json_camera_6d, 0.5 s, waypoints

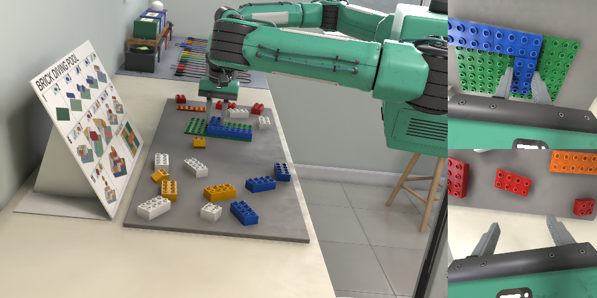R -10 -228 1759, -10 92 37, -95 2 -31, 78. L -24 -83 1526, -11 92 37, -99 -13 5, 30. Base. Camera 523, 10 -93 -37
{"right": {"position": [-0.010, -0.228, 1.759], "rotation": [0.294, 0.381, -0.876, -0.950, 0.020, -0.310], "gripper": 0.078}, "left": {"position": [-0.024, -0.083, 1.526], "rotation": [-0.091, 0.357, -0.930, -0.990, -0.134, 0.046], "gripper": 0.030}, "base": [0.000, 0.000, 0.000]}

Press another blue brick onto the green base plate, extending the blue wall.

{"right": {"position": [-0.010, -0.228, 1.760], "rotation": [0.294, 0.381, -0.877, -0.951, 0.021, -0.310], "gripper": 0.078}, "left": {"position": [-0.027, -0.062, 1.535], "rotation": [-0.090, 0.354, -0.931, -0.990, -0.131, 0.046], "gripper": 0.001}, "base": [0.000, 0.000, 0.000]}
